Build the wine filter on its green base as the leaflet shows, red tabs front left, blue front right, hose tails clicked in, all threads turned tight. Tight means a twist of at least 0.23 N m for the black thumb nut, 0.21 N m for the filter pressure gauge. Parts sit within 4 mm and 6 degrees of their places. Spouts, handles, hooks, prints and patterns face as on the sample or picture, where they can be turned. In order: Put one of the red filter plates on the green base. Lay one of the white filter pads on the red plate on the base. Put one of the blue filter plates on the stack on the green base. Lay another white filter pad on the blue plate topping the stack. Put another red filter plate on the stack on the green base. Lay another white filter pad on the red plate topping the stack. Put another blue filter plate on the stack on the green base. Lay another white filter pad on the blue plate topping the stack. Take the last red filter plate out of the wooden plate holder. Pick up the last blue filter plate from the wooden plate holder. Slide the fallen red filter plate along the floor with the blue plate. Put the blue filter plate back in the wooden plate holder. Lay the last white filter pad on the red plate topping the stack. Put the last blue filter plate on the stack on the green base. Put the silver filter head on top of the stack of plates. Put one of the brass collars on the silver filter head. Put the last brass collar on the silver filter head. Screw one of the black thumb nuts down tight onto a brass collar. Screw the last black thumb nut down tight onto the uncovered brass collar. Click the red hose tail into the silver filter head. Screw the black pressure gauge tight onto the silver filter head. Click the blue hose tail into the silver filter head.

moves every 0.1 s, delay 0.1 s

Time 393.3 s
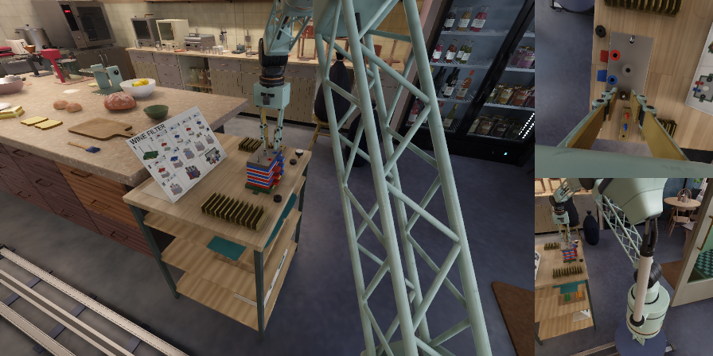C537 R505614465499600500408499540033e526480359 E484537

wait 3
R500489500500499500500
R500479501500498500500
R498475506500492500500
R496481512499486500500
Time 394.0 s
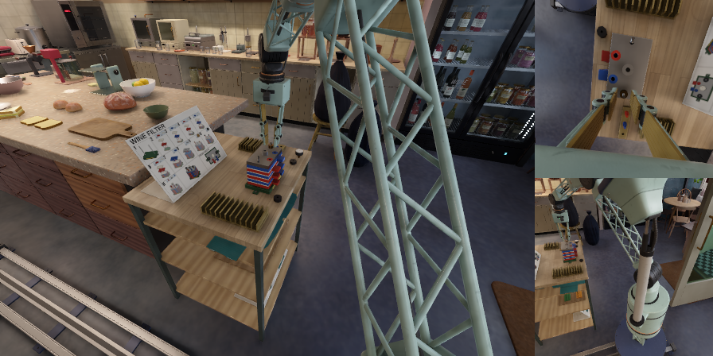C537 R505609465499600501408499538033e526479358 E484537

R495491514499483499500
R495501514500482500500
R494509515500482500500
R495512515500482500500
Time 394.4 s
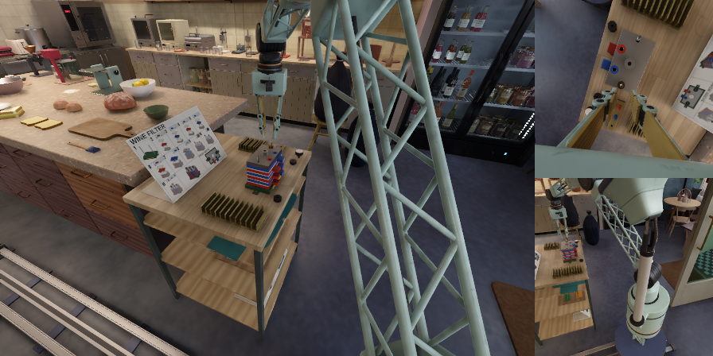C537 R503604471500600500401500516033e525482361 E484537

R494513515500482500500
R495513515501482500500
R494513515501482500500
R494513515501482500500
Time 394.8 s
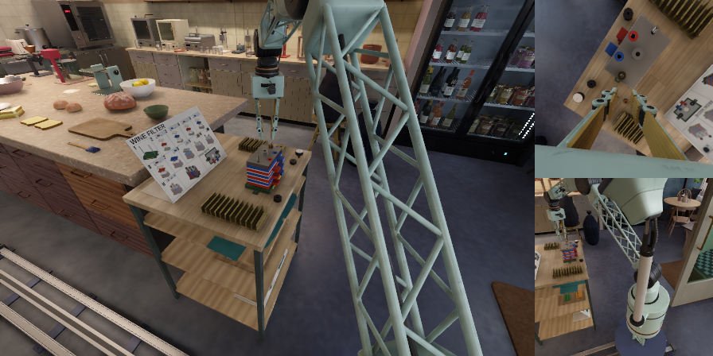C537 R501609477500600499401500488033e523489368 E484537

R494514514501482500500
R495514514501482501500
R495514514501482501500
R495515515501482500500
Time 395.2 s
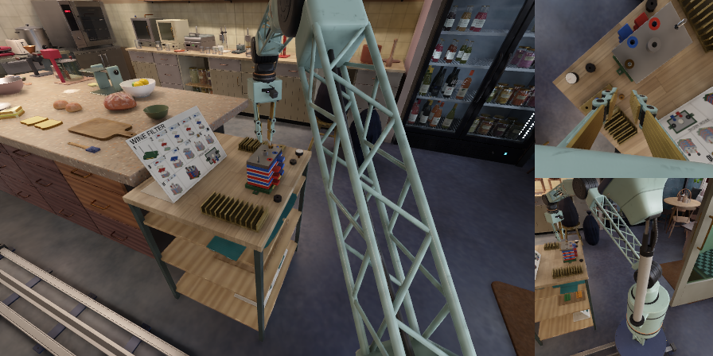C537 R498615483500600499408500461033e521496374 E484537

R494517515501482500500
R494522515501483500500
R495531513501484500500
R495537512502486500500
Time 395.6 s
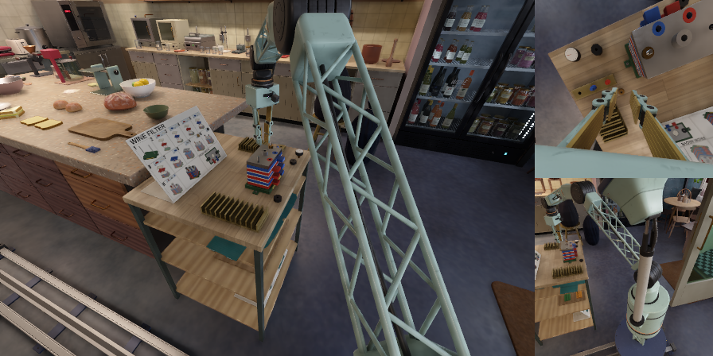C537 R496623490500600499422500438033e519504380 E484537

R498534507502491500500
R499524503
R500512500501500501500
R500504500
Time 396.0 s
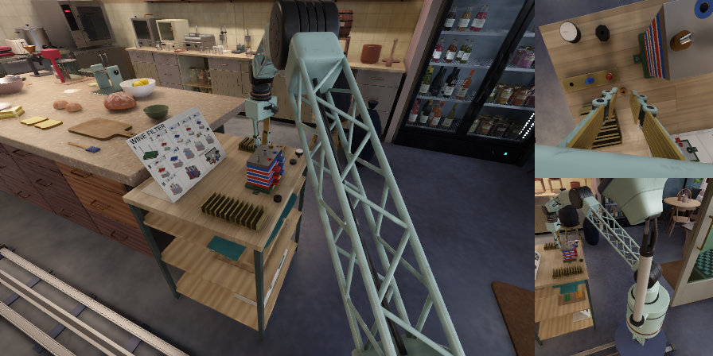C537 R495637493501600500432500427033e518511385 E484537

hold
hold
R500509500
R500518501
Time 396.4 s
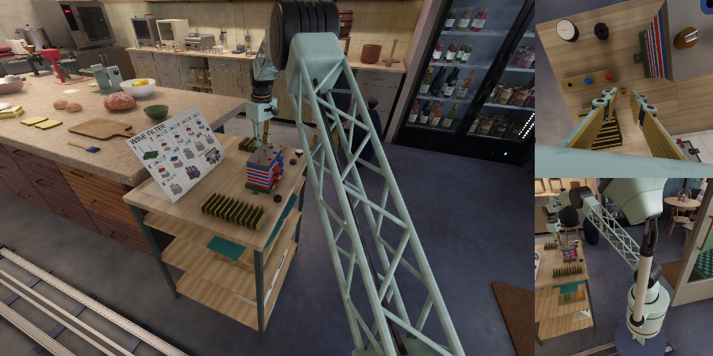C537 R495638493500600500431500427033e518511385 E484537

R499522501
R500518500
R500510500
R500504500
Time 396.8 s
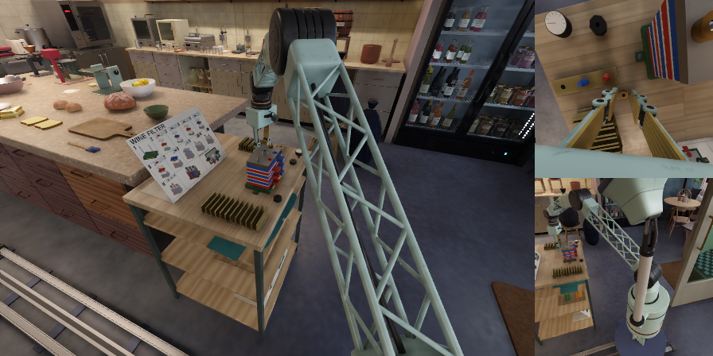C537 R495645494500600500431500427033e518514387 E484537

hold
R500499500501500500483
R500500500
hold
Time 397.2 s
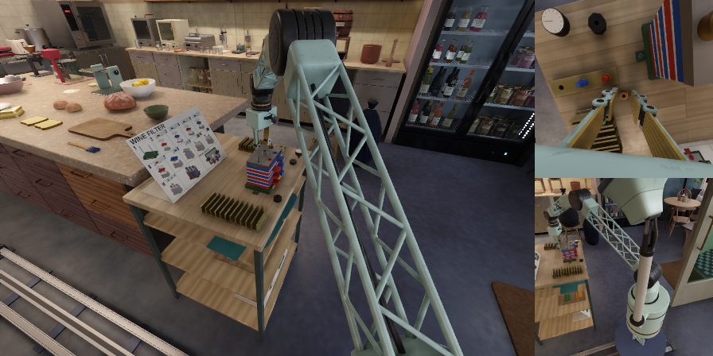C537 R495646493500600501431500427033e518514387 E484537

hold
hold
hold
R500494500
R500487500
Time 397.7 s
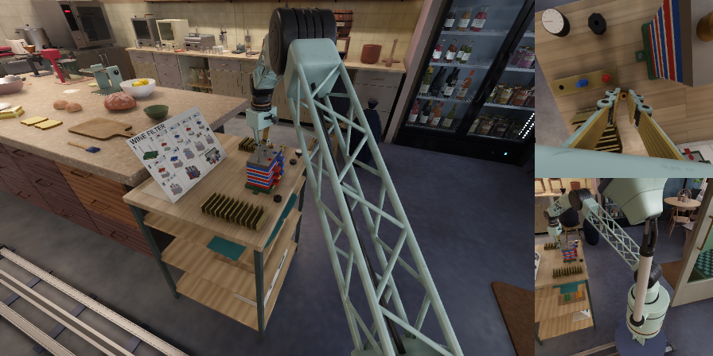C537 R495646493500600501431501427018e518514387 E484537

R500478500
R500473500499500500500
R500466500
R500462499
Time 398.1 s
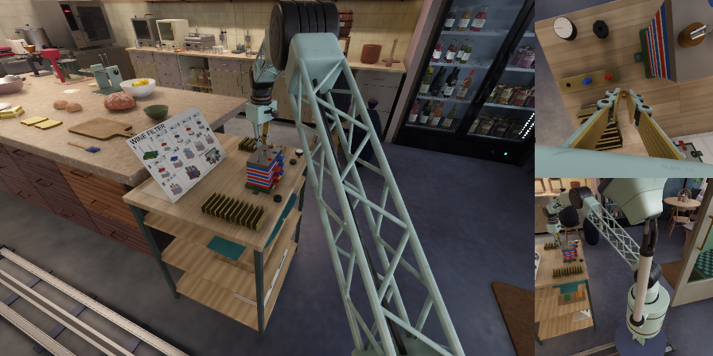C537 R495638494500600501431500427018e518511385 E484537

R500455495
R500452489499499500500
R499455478
R499462469498499499500
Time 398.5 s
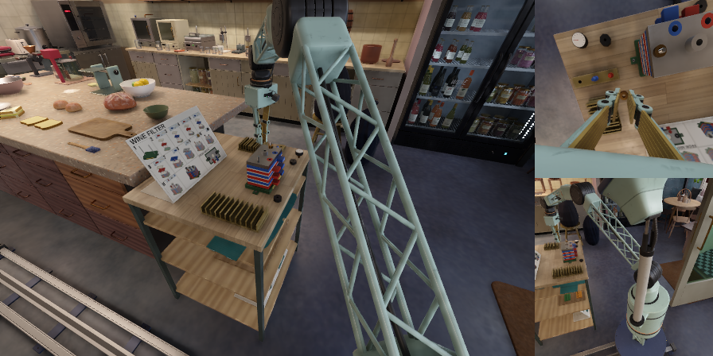C537 R495619491500600501432500427018e519503380 E484537

R499471458498498499500
R499481453
R498488449498498500500
R498492449498498500500
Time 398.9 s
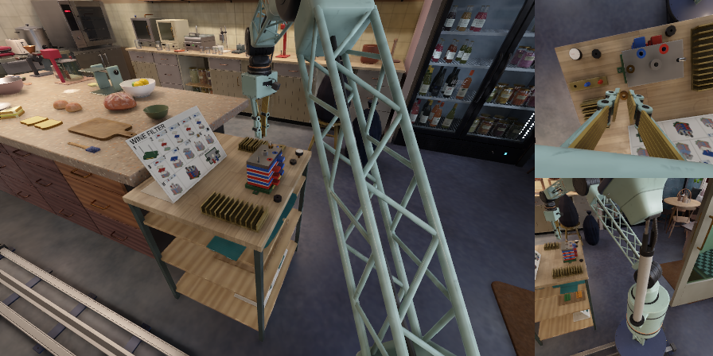C537 R494606474500600500433500426018e520487365 E484537

R498495448498498500500
R498495447499498500500
R498495449499497500500
R499496453
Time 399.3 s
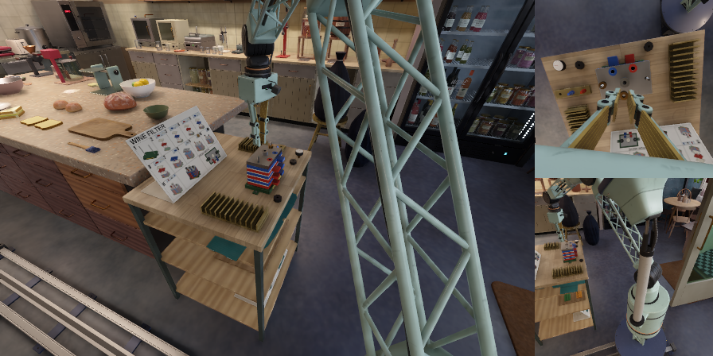C537 R493604452500600501436501424018e521472347 E484537

R499501466498498500500
R499507480
R500507492
hold
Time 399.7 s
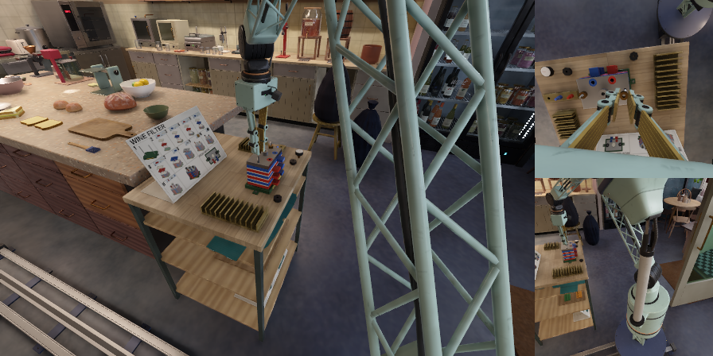C537 R492604437500600502438501422018e522464335 E484537

R500500500499500500500
hold
R500500500
R500500500
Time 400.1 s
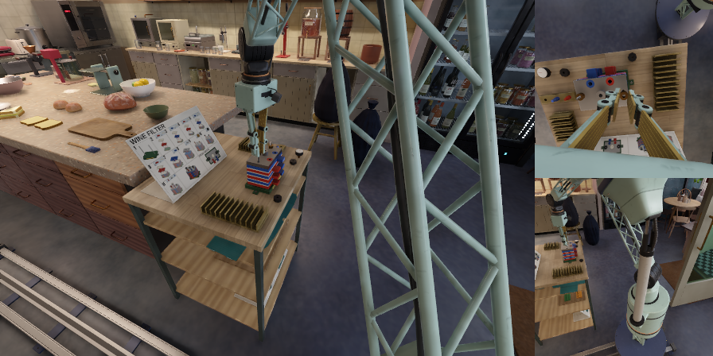C537 R492605436500600501438500422018e522464336 E484537

R500504501499500500500
R500509501
R500511501
R500509500
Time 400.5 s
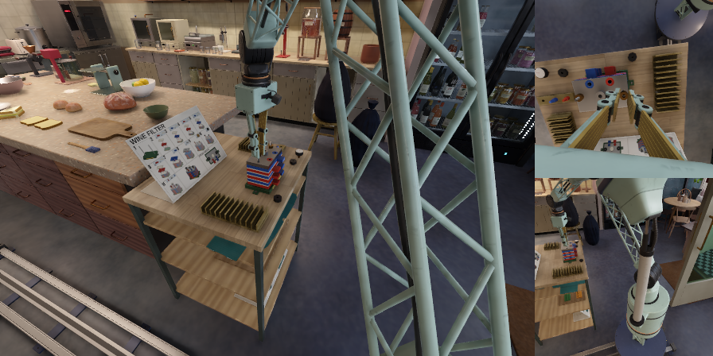C537 R492607436500600499438499422018e522465337 E484537

R500510500
R500511500
R500511500
R500510500
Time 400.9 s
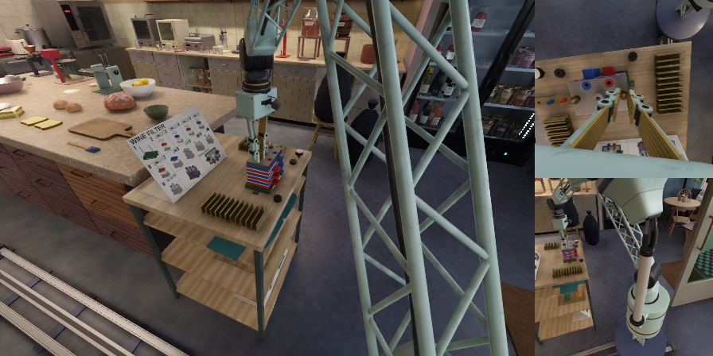C537 R492612436500600500438500422018e521467339 E484537

R500506500
hold
hold
R500502500500500500514
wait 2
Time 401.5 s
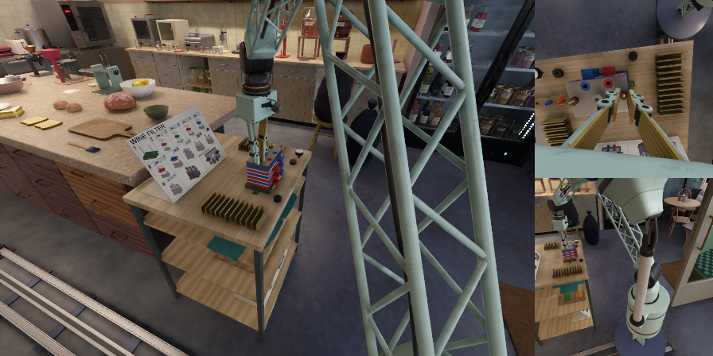C537 R492613436500600500438500422018e521467340 E484537

hold
hold
hold
hold
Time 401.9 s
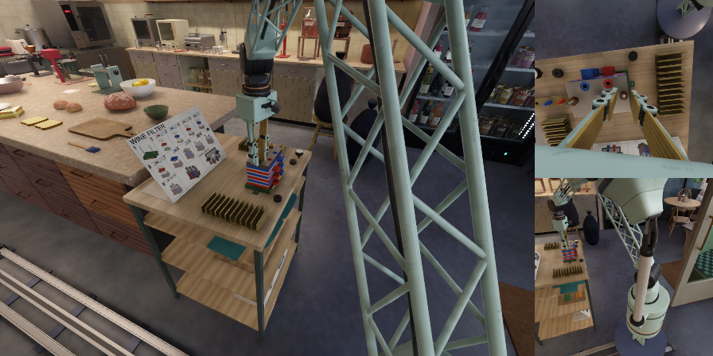C537 R492614436500600500438500422033e521467340 E484537

hold
R501491500
R503482498500498500500
R509481490500493500500
R515489483500487500500
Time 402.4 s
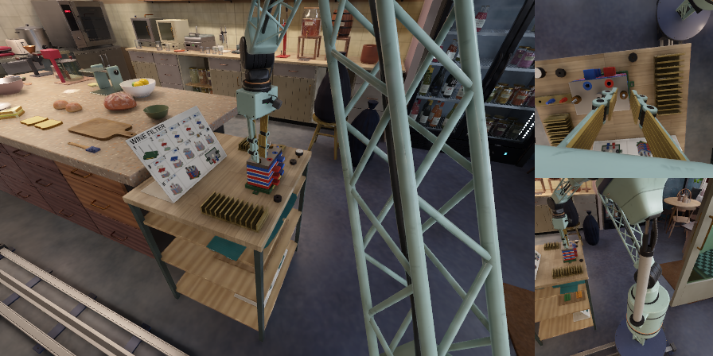C537 R493609436500600500440500420033e522466338 E484537

R520501478500484500500
R521510477500483500500
R521515477500483500500
R521517477500483499500
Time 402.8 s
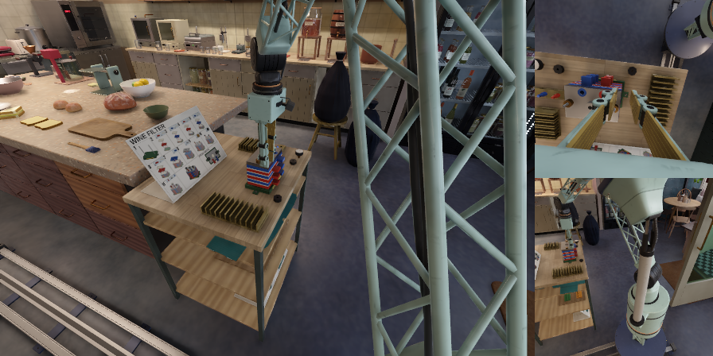C537 R502611426499600501461500408033e526461331 E484537

R520524478499483499500
R518533480499485499519
R513541487499490499500
R506543493500495499500
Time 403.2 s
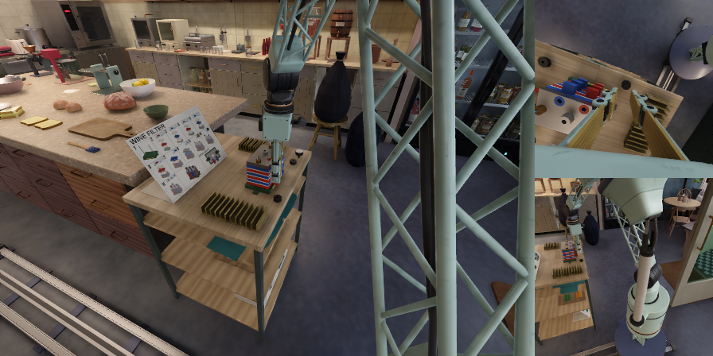C537 R510622417499600501484501401033e529460329 E484537

R501536498
R500524498
R500511500
hold
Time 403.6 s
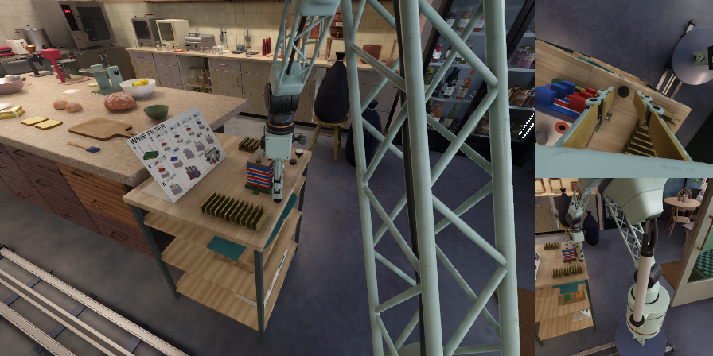C537 R511636416500600501486501401052e528464337 E484537

hold
hold
R500509500499499500500
R500517500499498500500
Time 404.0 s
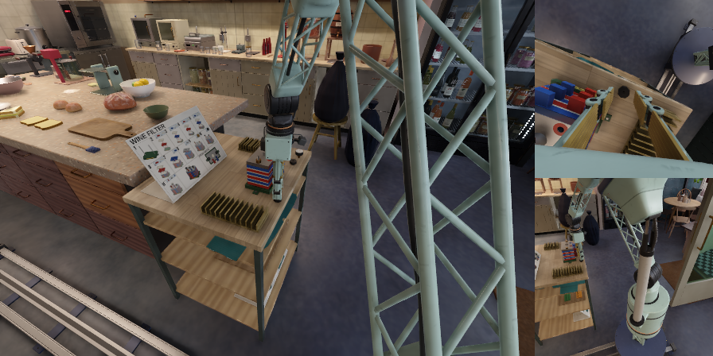C537 R511637416500600501487501401052e528465338 E484537

R500522501500497501500
R501517500
R501510501
R500504500500499500500
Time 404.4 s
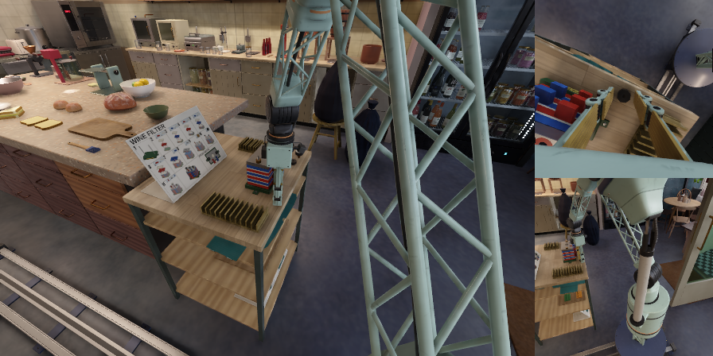C537 R511645416499600500490500401052e527468343 E484537

hold
R500500500500500500474
hold
hold
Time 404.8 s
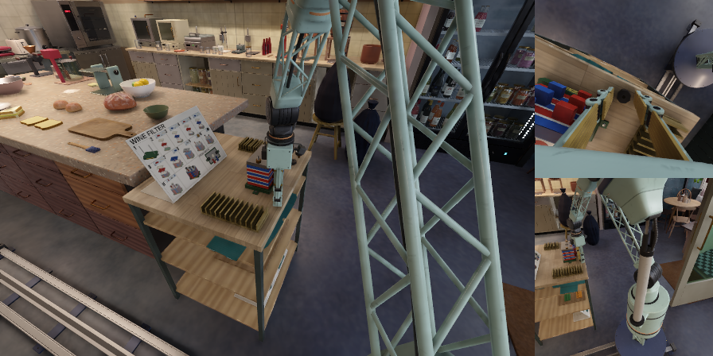C537 R511645416499600500490500400048e527469344 E484537

hold
hold
hold
R500499500500500500494
hold
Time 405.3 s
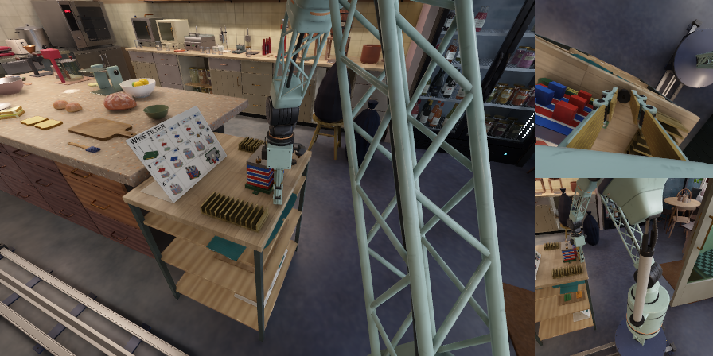C537 R511645416499600500490500400030e527469344 E484537

hold
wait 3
R500493500
R500485500
R500476500
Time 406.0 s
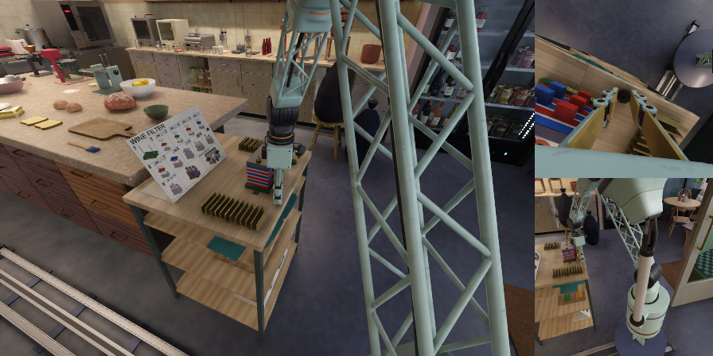C537 R511644416499600500490500400030e527468343 E484537

R500472500500500499500
R500463500
R499456502500499500500
R499451508499495500500
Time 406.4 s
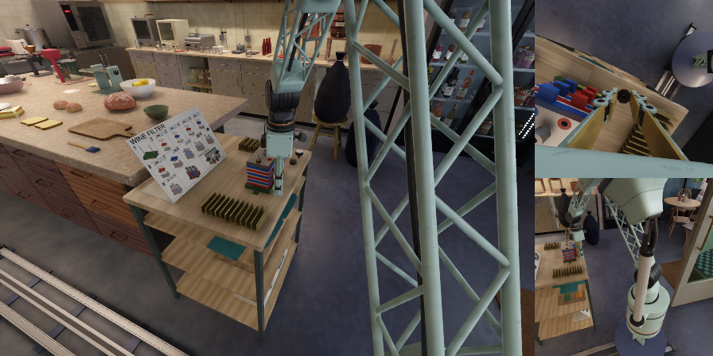C537 R511631416500600501490501400030e529463335 E484537

R498451515499491500500
R497459524499486500500
R496469531499483500500
R495480534499481500500
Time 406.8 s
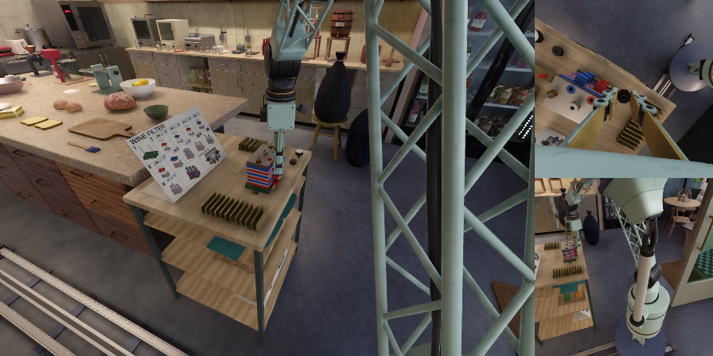C537 R510611422500600500503500400030e531459328 E484537

R495487534500480500500
R495493533501481500500
R496496533501481500500
R496498533501481500500
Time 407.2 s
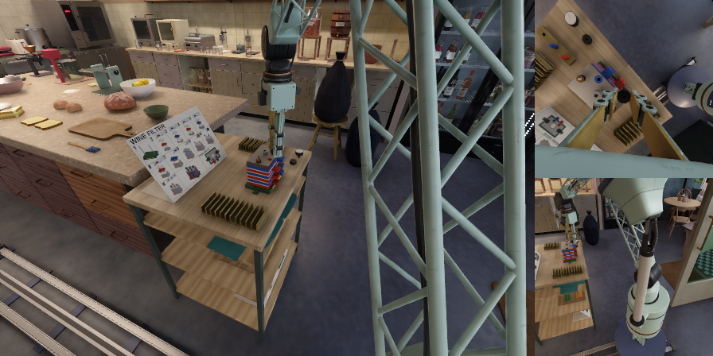C537 R508604436500600499532499405030e529463336 E484537

R495498534501481501500
R495497533502481501500
R496497532502481500500
R496497531502481500500
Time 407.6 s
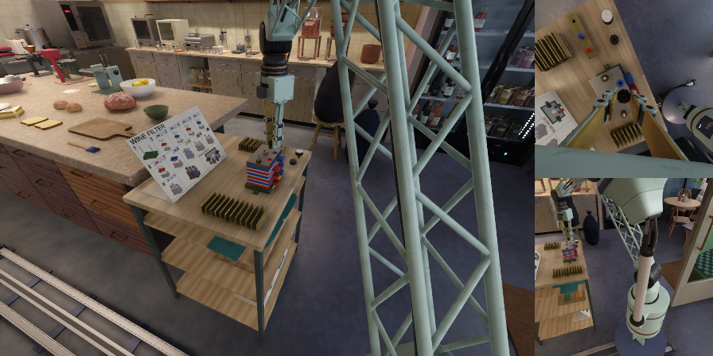C537 R506602451500600498558499418030e528470346 E484537

R496499530502483500500
R497503523502487501500
R498507515502492501500
R499506507501496500500
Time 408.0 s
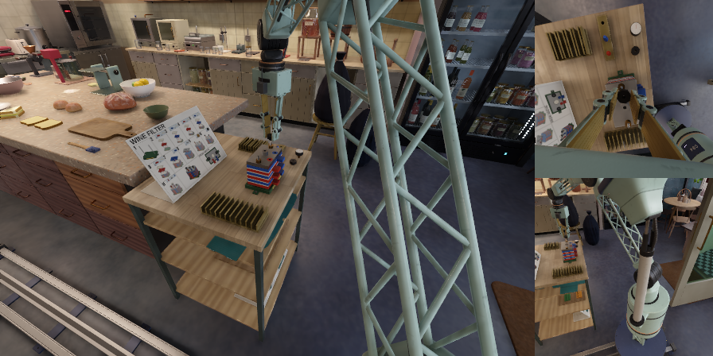C537 R505601463500600499576499435030e526477355 E484537

R500503502
R500500500501500500500
hold
hold
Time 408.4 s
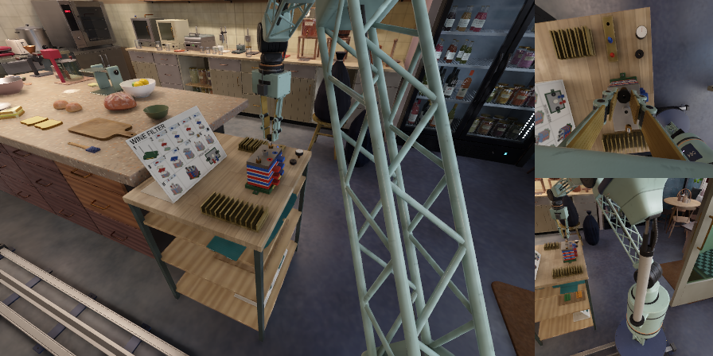C537 R505603465500600500578500438030e526478356 E484537

R501504500
R501508501
R501510501
R500508501
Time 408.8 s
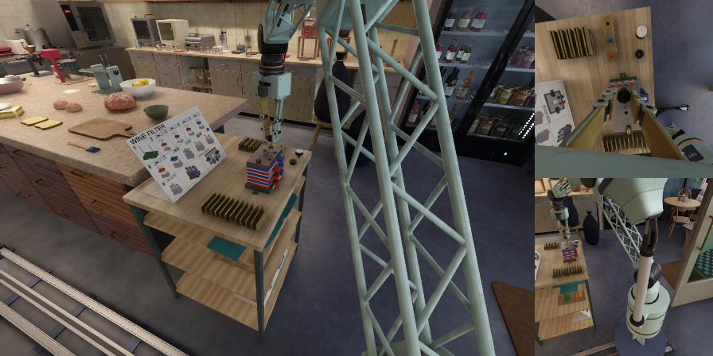C537 R505605465500600500578500438030e526478356 E484537

R500507500
R500506500
hold
R500501500
